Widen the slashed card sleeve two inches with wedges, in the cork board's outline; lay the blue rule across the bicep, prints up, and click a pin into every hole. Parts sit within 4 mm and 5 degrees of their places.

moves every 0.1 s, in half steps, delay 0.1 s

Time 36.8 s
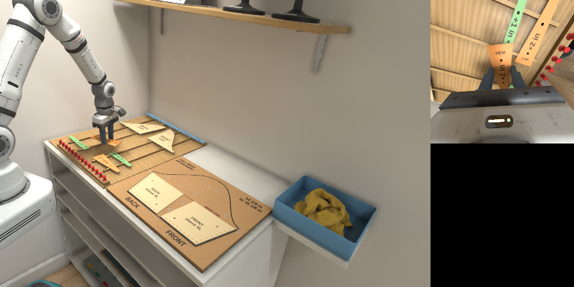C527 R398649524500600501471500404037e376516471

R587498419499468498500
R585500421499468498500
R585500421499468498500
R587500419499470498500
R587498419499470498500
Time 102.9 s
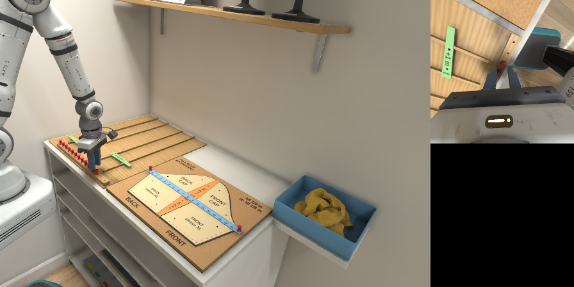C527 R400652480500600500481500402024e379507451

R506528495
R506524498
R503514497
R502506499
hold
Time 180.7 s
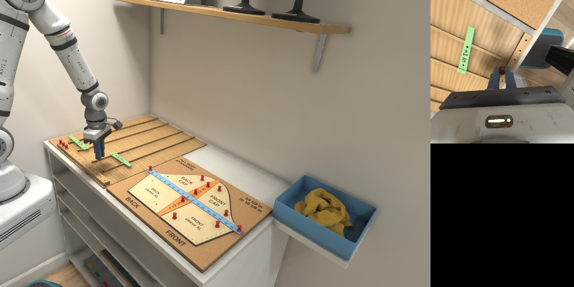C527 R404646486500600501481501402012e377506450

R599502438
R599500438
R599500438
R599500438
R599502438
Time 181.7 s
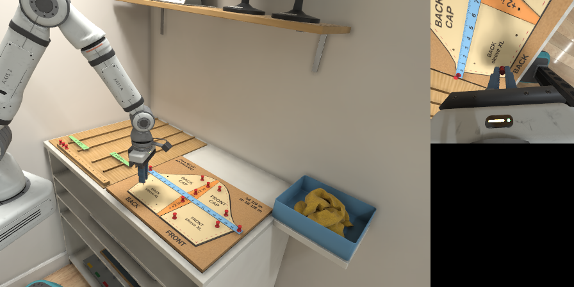C527 R453646455500600501481501402012e402512436

R596506440
R588512444
R565526460
R538538477
R514530491
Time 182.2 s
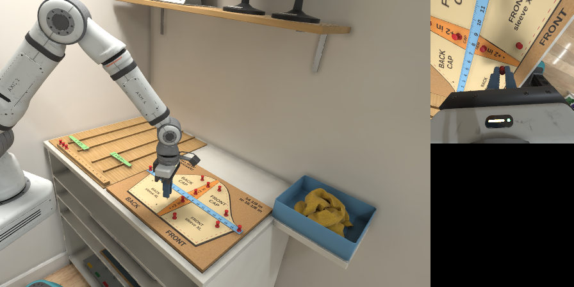C527 R475649442500600501481501402012e415520430

hold
R500500500500500500500
hold
hold
R498510501
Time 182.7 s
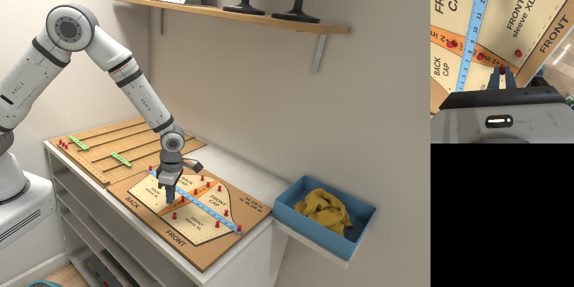C527 R477653440500600500481500402012e418523429

R497520500
R499528498
R500528500
R500528500
R500532500
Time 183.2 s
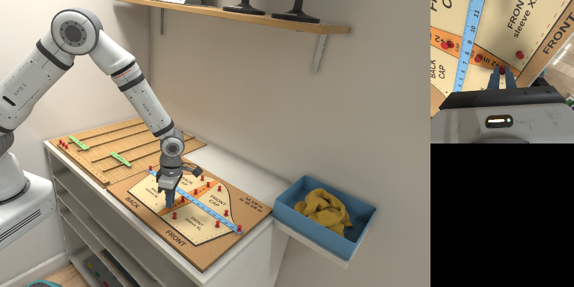C527 R477657440500600500481501402012e421525430

hold
R500520500
hold
hold
R498506501
R500500503498500501512
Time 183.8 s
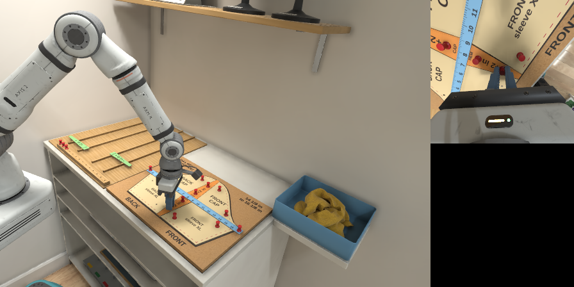C527 R477659440501600500481501402012e422526430

R500498503
hold
R500498500
R499494498
R494470502
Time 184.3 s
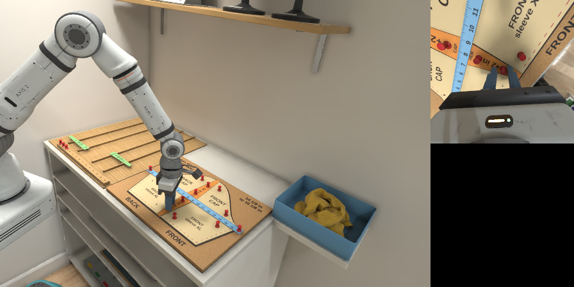C527 R477659441500600500481500402024e422526430

R483448511
R454448529
R424468549
R407486563
R402496564
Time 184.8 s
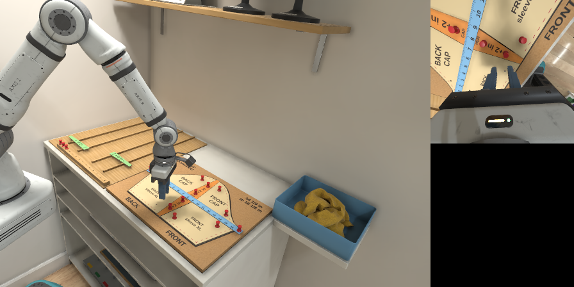C527 R469650446501600500481500402024e412518432

R403500561501500502500
R401500562
R402500564
R402500564
R404500563
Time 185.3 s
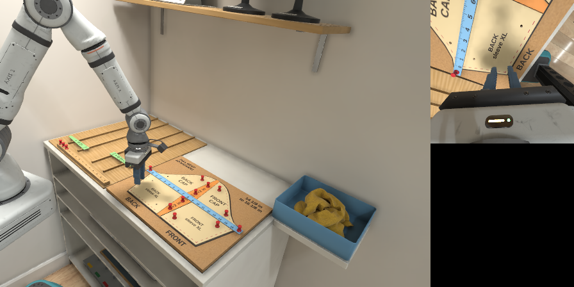C527 R444650462500600500481500402024e399512440

R402500564
R402500564
R402500564
R402500564
R404500565
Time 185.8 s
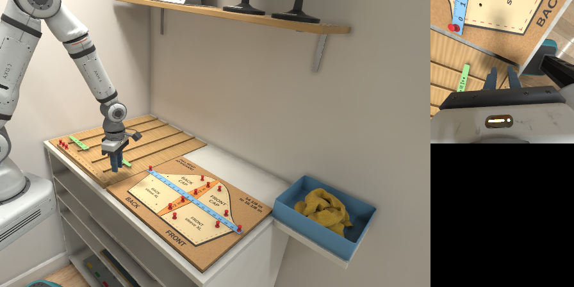C527 R420650477500600499481500402024e387509448

R404500565
R402500564
R402500564
R402500564
R402500567
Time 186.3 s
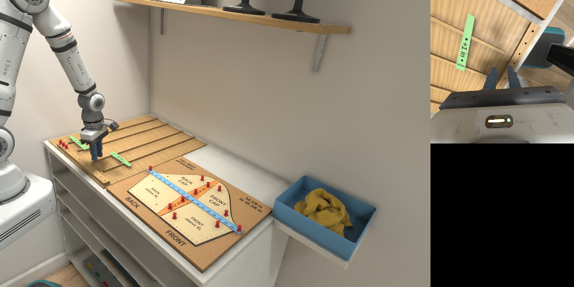C527 R395650493501600500481500402024e375508456

R402500567
R402500567
R404500565
R404500565
R405502564
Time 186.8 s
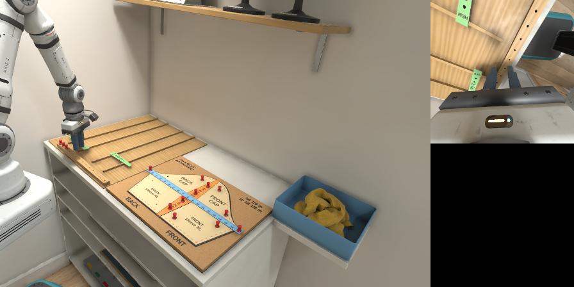C527 R371650509500600500481500402024e362510464

R422510553
R442516539
R471512521
R488504510
hold
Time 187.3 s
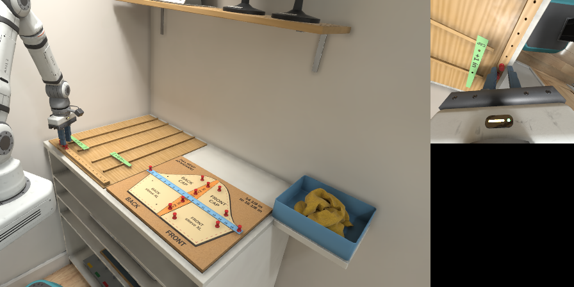C527 R354652520500600500481500402024e354514472

R500500500
hold
R502506499
R500516500
R500524500
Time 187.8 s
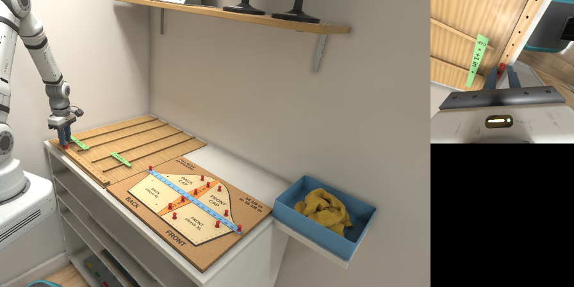C527 R353653520500600500481500402024e354514472

R498528501
R499522498
hold
R500502500
hold
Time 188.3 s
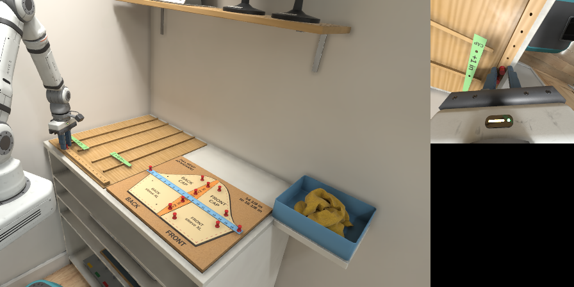C527 R353658520500600500481500402024e354517476

R500500500500500500476
hold
hold
hold
hold
hold
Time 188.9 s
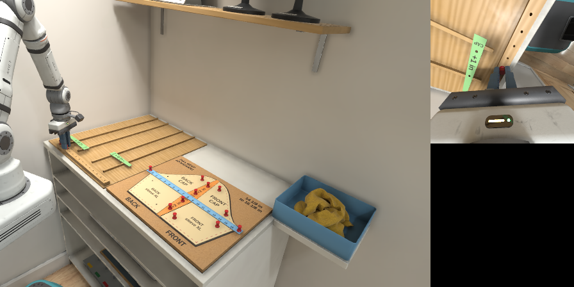C527 R353658520500600500481500402012e354517476

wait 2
R506468498
R514440491
R543436470
R574460448
R595482436
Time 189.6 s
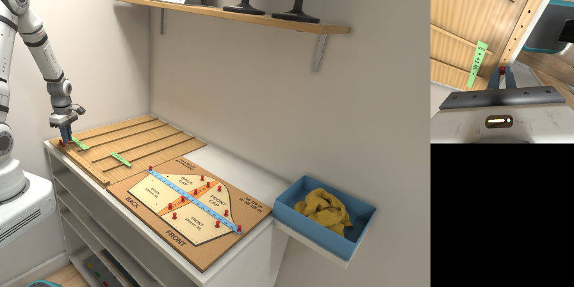C527 R359648516500600500481500402012e356511468

R599492432
R599498432
R599500432
R601502431
R600500429
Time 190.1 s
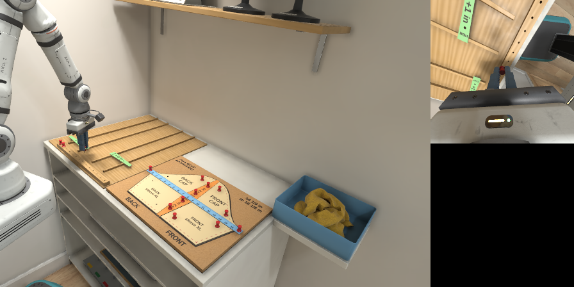C527 R383646500499600500481500402012e367507457

R601500431
R601500431
R601500431
R599500432
R599500432
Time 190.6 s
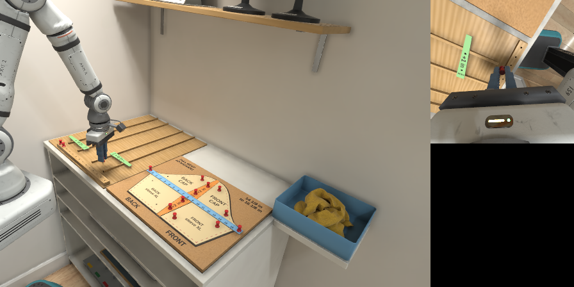C527 R408646483499600500481500402012e378506449

R602502432
R602502432
R602500432
R601500431
R601500431
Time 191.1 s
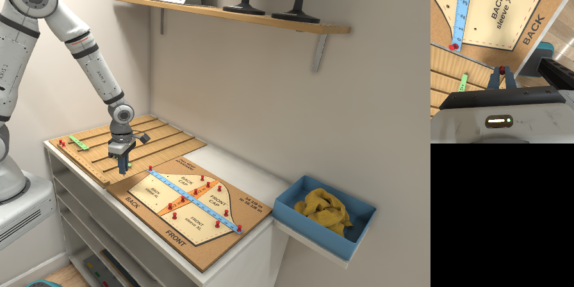C527 R433646466499600500481500402012e390508441

R601502431
R602502432
R599506432
R593512437
R567526453
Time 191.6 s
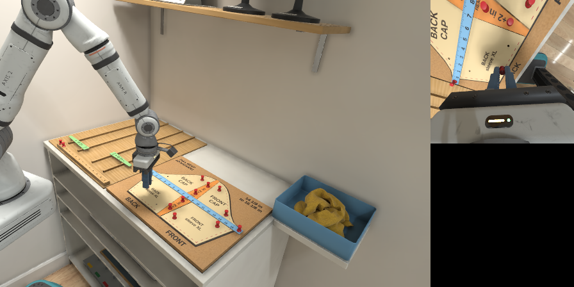C527 R458647449499600500481500402012e403513434

R541538474
R518530490
R506514498
hold
hold
